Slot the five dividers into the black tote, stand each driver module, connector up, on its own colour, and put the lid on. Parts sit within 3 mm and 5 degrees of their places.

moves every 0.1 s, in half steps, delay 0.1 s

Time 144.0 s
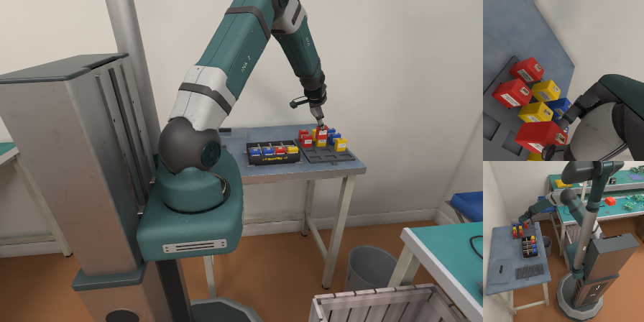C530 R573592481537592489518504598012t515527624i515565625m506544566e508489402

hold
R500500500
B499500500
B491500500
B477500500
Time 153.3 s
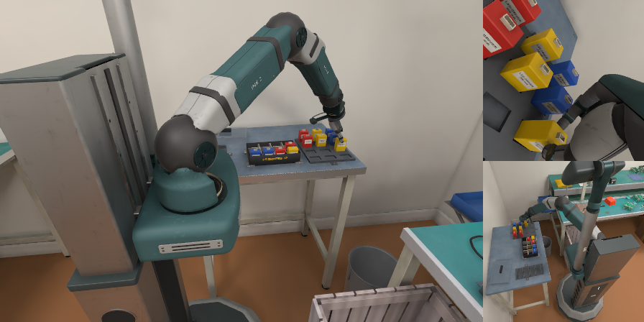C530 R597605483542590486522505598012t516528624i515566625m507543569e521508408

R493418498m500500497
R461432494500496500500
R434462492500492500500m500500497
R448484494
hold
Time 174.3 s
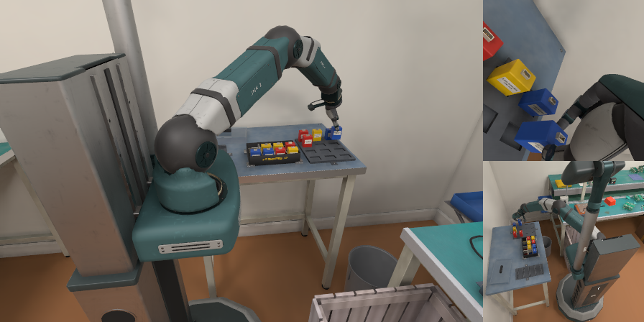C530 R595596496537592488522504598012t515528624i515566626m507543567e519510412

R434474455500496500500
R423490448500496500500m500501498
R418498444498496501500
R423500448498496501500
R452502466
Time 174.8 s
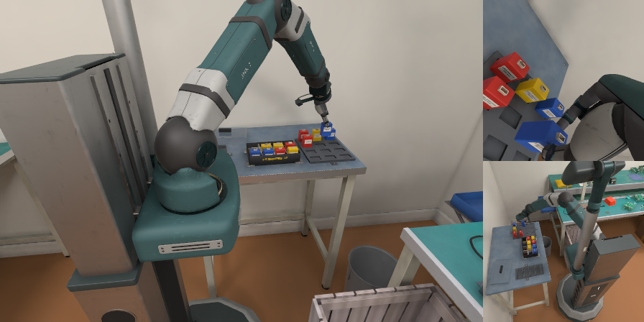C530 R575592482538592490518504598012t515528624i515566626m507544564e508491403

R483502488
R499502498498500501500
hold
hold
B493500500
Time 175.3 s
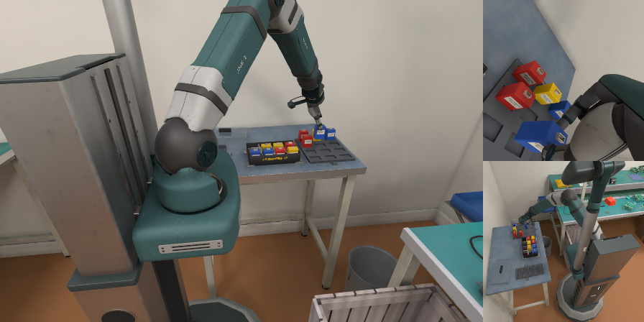C530 R573593481538592489517504598012t515528624i515566626m507544564e507490402

B482500500
B469500499
B457500499
B448500499
B441500499
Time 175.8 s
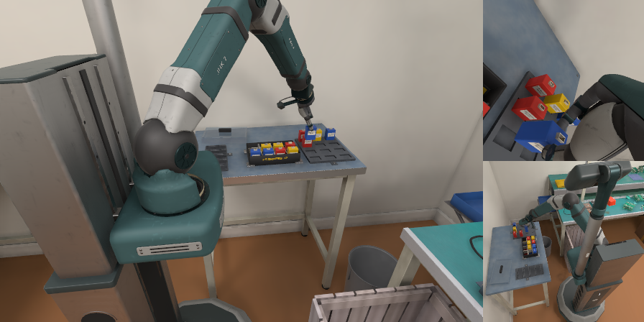C530 R556593479538592489517505598012t515528624i515566626m507544564e489490400

B437500498
B436500498
B438500498
B443500499
B450500499
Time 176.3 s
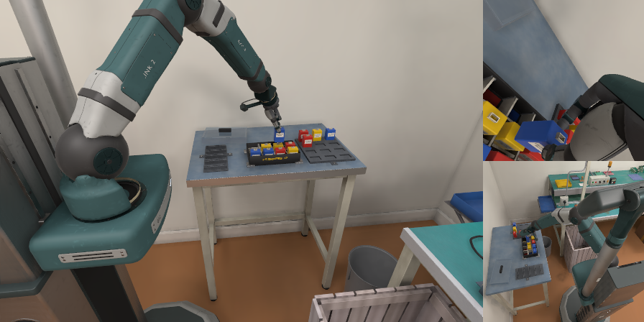C530 R523593476538592489518505598012t515528624i515566626m507544564e457490398

B460500499
B472500499
B485500500
hold
hold
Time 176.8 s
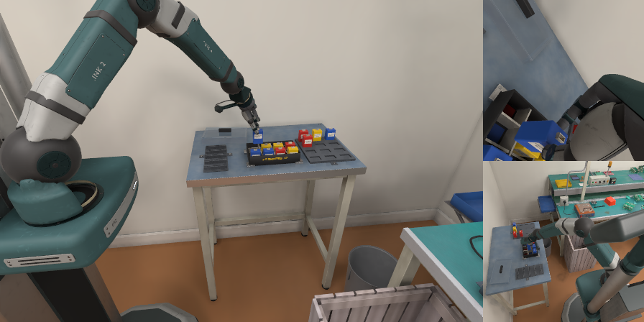C530 R510593475538592489518504598012t515528624i515566626m507544564e444490397

hold
hold
R487506500500498500500
R477516500
R482524499
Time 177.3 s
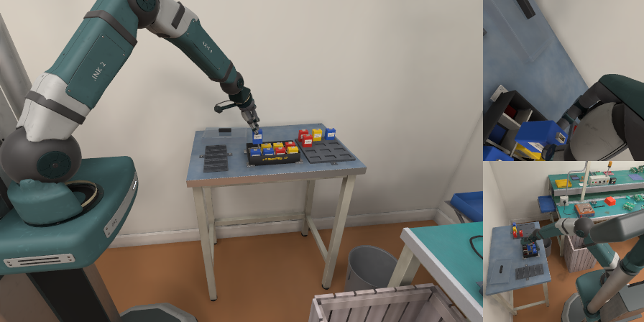C530 R508594475538592489517505598012t515528624i515566626m507544564e443490397

R493528500
R498540501498500501500t499507498
R500548503
R500546503500500500500
R500538503
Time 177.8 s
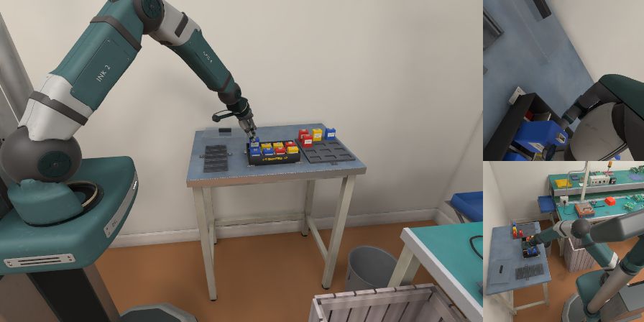C530 R507604476537592489517505598012t515528624i515566626m507544564e446495401

R498528501
R500518500
R500508500
hold
hold
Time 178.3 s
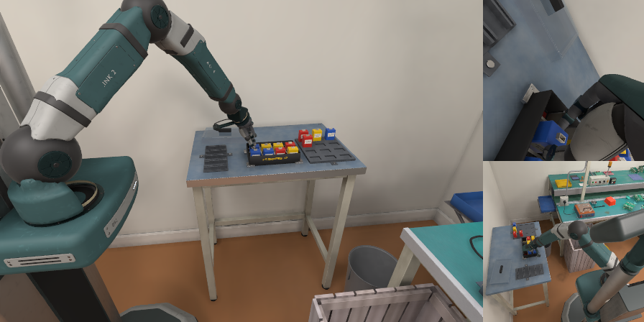C530 R507610476537592489517505598012t515528624i515566626m507544564e447497403

hold
Rt500505499i501494499
Rt500502500i500498500
Rt500499500i500501500
Rt500497500i500503500
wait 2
R500498500
hold
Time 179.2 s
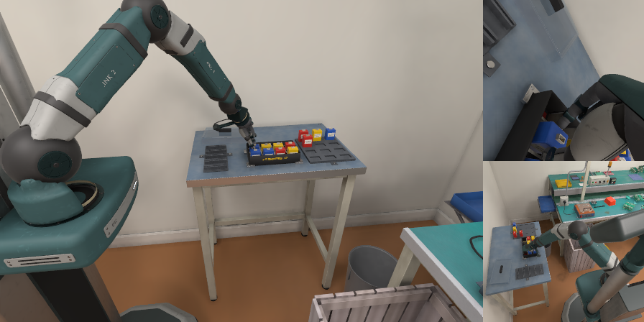C530 R507609476537592489517505598017t514525624i515569626m507544564e447497403

R500498500498500501500
R497494502490500507500
R494490505482498513500m500500501
R495484504479500516500m500499503
R501480502479500516500m500499505
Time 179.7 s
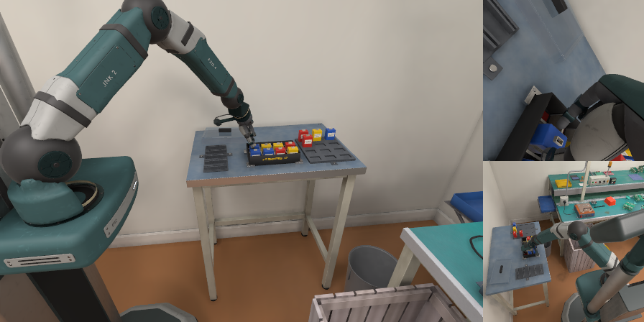C530 R506607476530593480515516597017t514525624i515569626m507544566e447498404

R504488495486502511500m500500506
R501498492t501500500m499500506
R501504492
R501502492
R499498496503500498500m500500501
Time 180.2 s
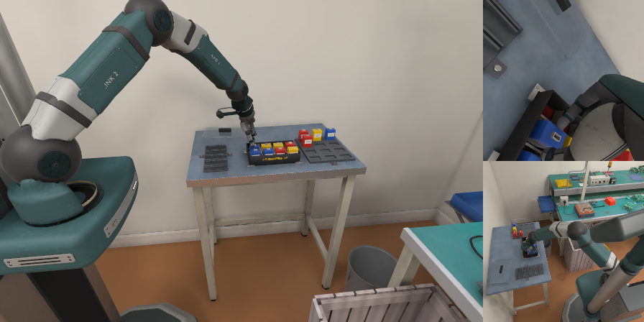C530 R506606474525593474515523596017t515524624i515570626m506543573e448499404

R501490504506500495500t500496500i500504499
R509478536509502496500m500500501
R520472567510504497500
R529480588513504498500
R530490597515504496500
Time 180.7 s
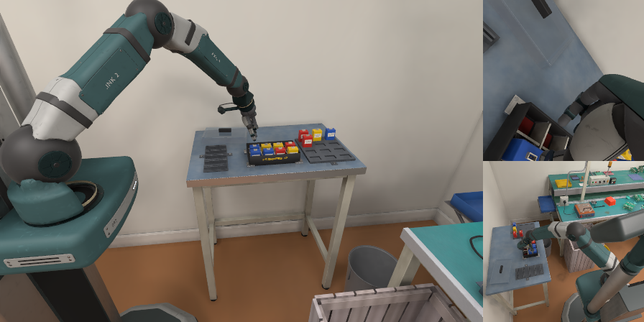C530 R510602487527594481518515597023t515521624i515573625m506543574e448503407

R531496599515504496500
R529498593513504498500
R517498560510502497500
hold
hold
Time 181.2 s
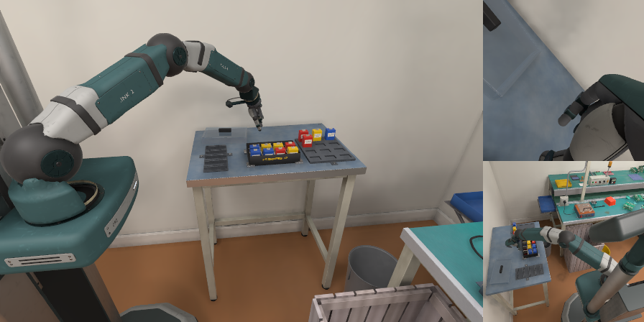C530 R516601505529595489521505598023t515521624i515573625m506543574e451517415

R500500500
hold
hold
hold
B506500500
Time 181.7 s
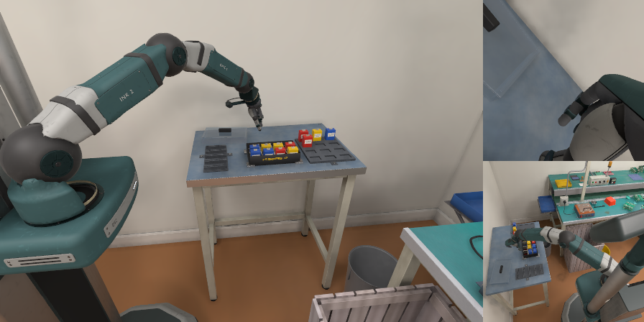C530 R516601505529595489520505598023t515521624i515573625m506543574e451517415

B518500500
B531500500
B543500500
B552500500
B559500500
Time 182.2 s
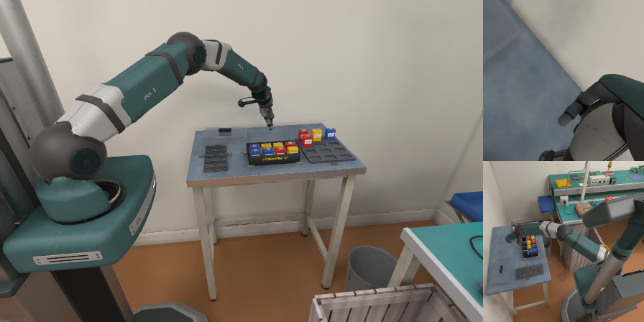C530 R537601507529595489521505598023t515521624i515573625m506543574e469517416

B563500500
B564500500
B563500500
B559500500
B552500500
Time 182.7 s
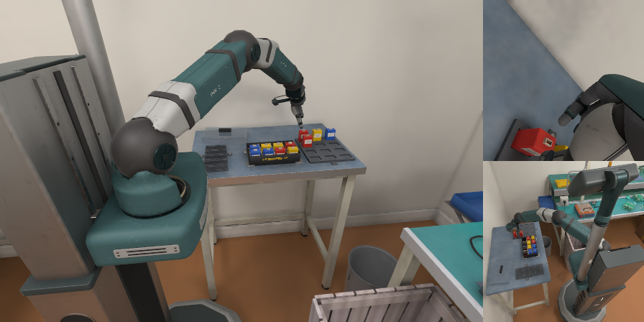C530 R567601509529595489521505598023t515521624i515573625m506543574e502517418

B543500500
B532500500
B519500500
hold
hold
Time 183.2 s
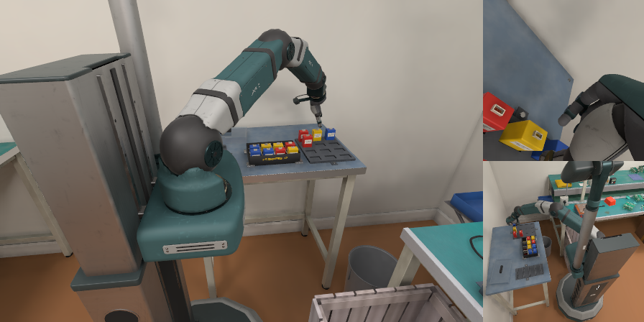C530 R582601510529595489521505598023t515521624i515573625m506543574e517517419

hold
hold
R497522500
R491540502501500502500
R494542502
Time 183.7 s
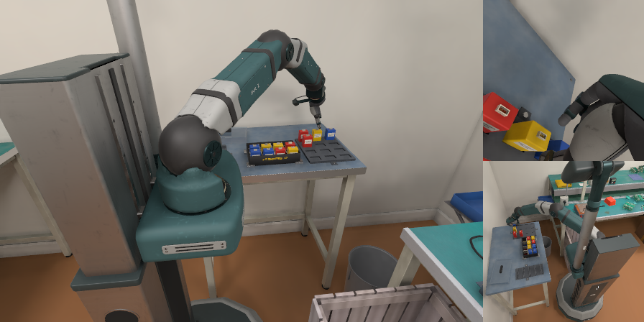C530 R581606510528595489521505598023t515521624i515573625m506543574e517519420

R497532500
R499516498500500500500
R500506500
hold
R500500500t500506500i500497500
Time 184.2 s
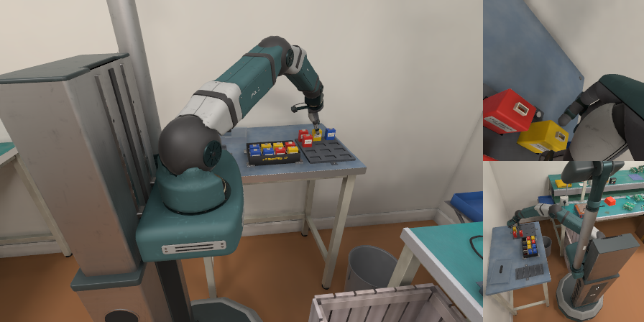C530 R581610510528595489521505598023t515521624i515573625m506543574e517521420

hold
Ri500496500
Rt500504500i500497500
Rt500504500i499497500
Rt500504500i499497500
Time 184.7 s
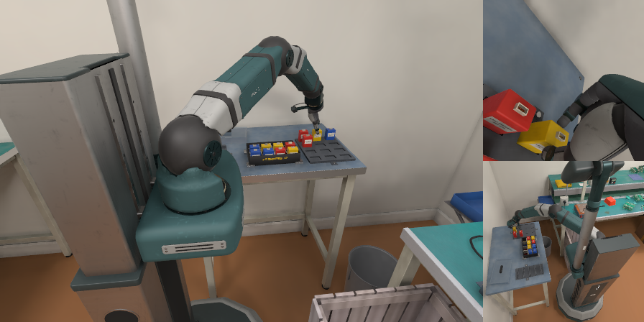C530 R581610510528595489521505598013t515528624i515569625m506543574e517521420

Rt500504500i500496500
Rt500501500i500499500
Rt500505499i501495499m500500498
Rt501506498m500500497
R500498500t501507498i501493499m500500497
R500484500m500500497
R500466500m500500497
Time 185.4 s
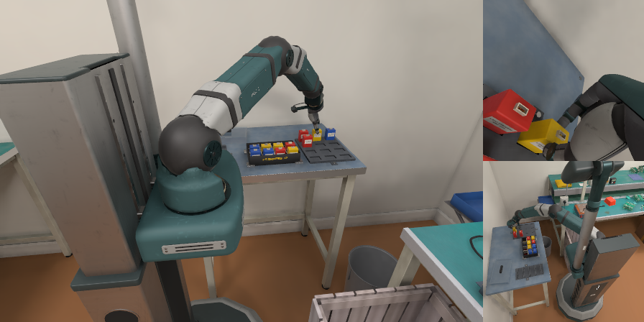C530 R581609510528595489521505598011t516530624i515568625m506543571e517520420

R499438498t500505499m500500497
R495418494m500500497
R471432474
R442460453500498500500m500501498
R424482439500496500500
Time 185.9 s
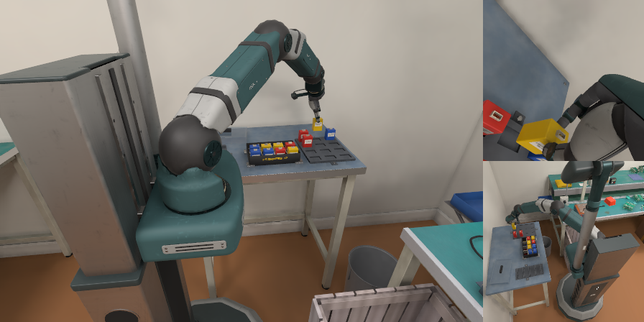C530 R575593505528595490520504598011t516530624i515568626m506543566e512505414

R418494434498494501500
R417502432498494501500
R422502436498494501500
R449500458
hold
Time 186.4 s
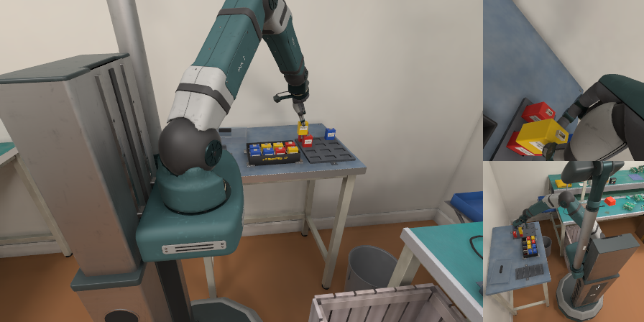C530 R556593490529595492515504599011t516530624i515568626m506544566e502488404

hold
R500502500
R499500498
hold
hold
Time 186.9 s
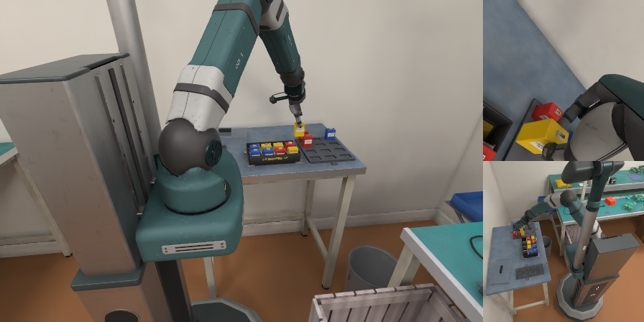C530 R555593489529595491515505599011t516530624i515568626m506544566e502488404

hold
R500500500
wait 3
B497500500
B489500500
B484500500
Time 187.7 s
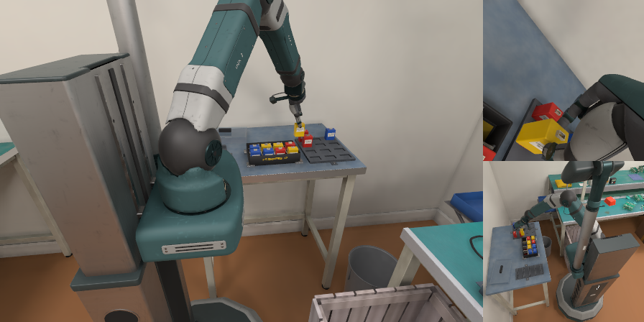C530 R554593489528595491515505599011t516530624i515568626m506544566e500488404

B487500500
hold
hold
hold
hold
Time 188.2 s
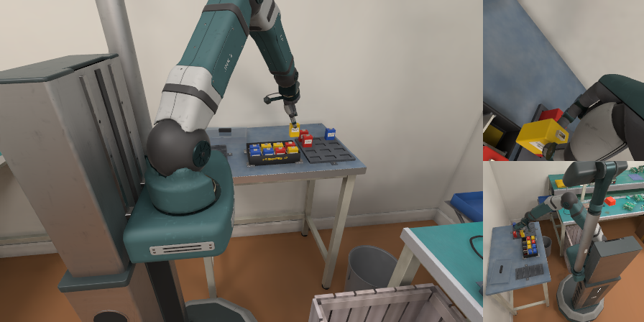C530 R550593489529595491515505599011t516530624i515568626m506544566e497488404

hold
hold
R477504492504500499500
R458508487509498498500
R464514489
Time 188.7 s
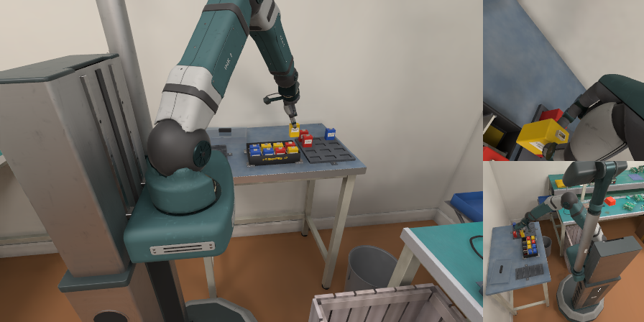C530 R547594488529595493515503599011t516530624i515568626m506544566e495486403

R485524496
R498540501
R500550500
R498550501
R500546503
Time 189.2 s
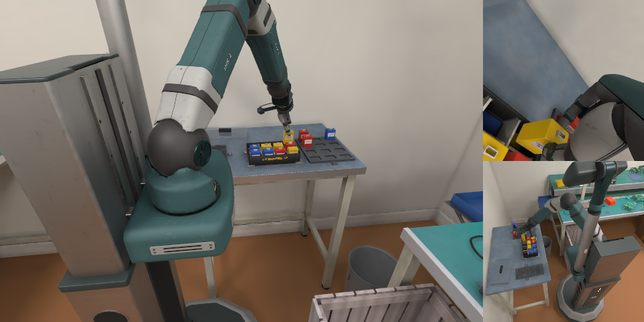C530 R544604487529595495514501599011t516530624i515568626m506544566e497490407

R500534503
R498520501
R500508500
R500502500
hold
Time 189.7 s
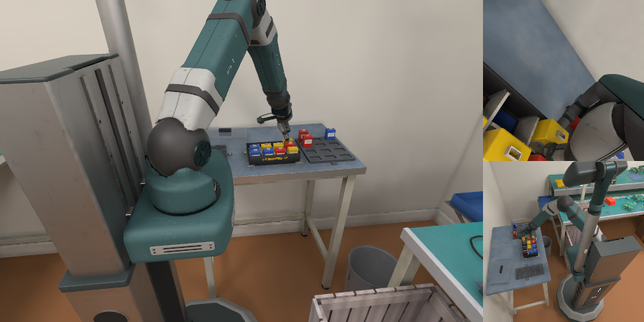C530 R544610488529595495514501599011t516530624i515568626m506544566e498493409

hold
hold
hold
R499500498
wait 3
Rt499503499i500497499
Rt500501500i500499500
Rt500498500i500502500
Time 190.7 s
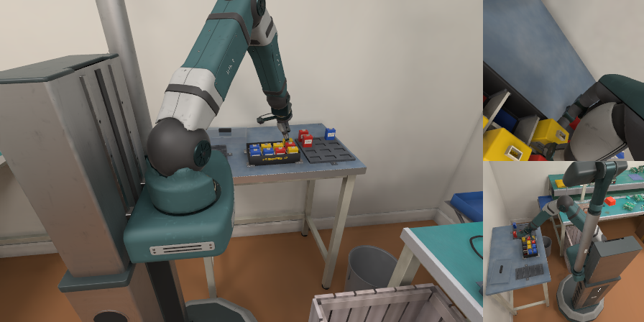C530 R543610487529596495514501599012t515529624i515568625m506544566e498493409

Rt500498500i500502500
Rt500498500
hold
Ri500499500
hold
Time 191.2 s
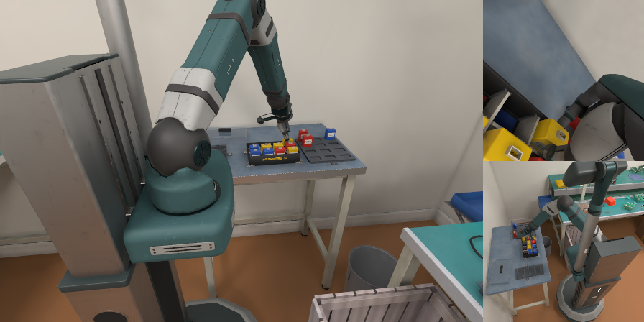C530 R544610487529596495514501599015t515527624i515570625m506544566e498493409

R498496501495500504500
R495492506486500508500
R496488508480498513500t500498500
R499482506475500514500m500500502
R502484499481500512500m500499504
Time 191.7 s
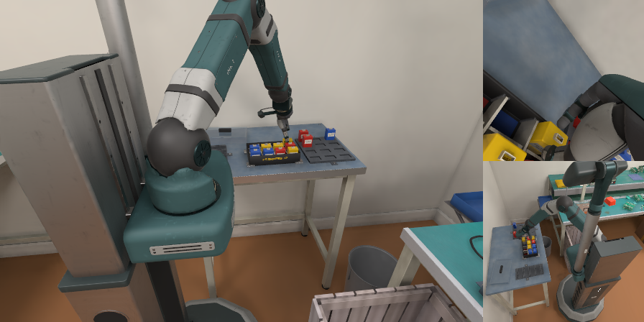C530 R543607488521596480513517598016t515526624i515569626m506544566e498494410

R501492494489500506500t500499500m500500502
R501500492m500500502
R501504492500502500500m500500502
R501500494502502499500
R499494498505500496500m500500502
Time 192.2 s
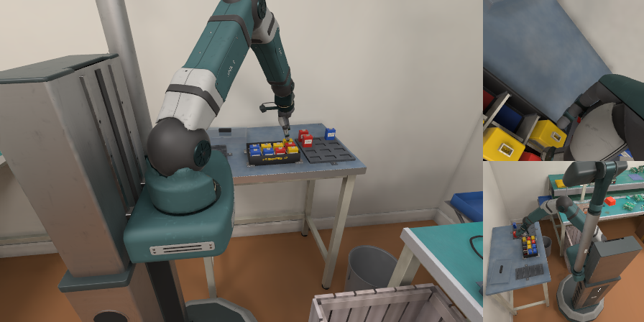C530 R543607486519596478513520597016t515525624i515569626m506543570e498494410

R518484507506500495500t500495500i500504500m500500502
R551474522506502495500m500500502
R580476537505504494500m500500502
R595486544507504492500m500500502
R602496543506504491500m500500502
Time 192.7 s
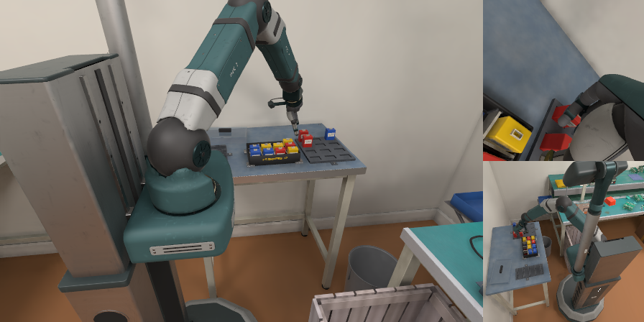C530 R560602495525595483517513598023t515521624i515573626m506543573e503499412

R604498545506504491500
R604498545507504490500
R604498545507502490500
R596500541506502491500
R581500535504502492500
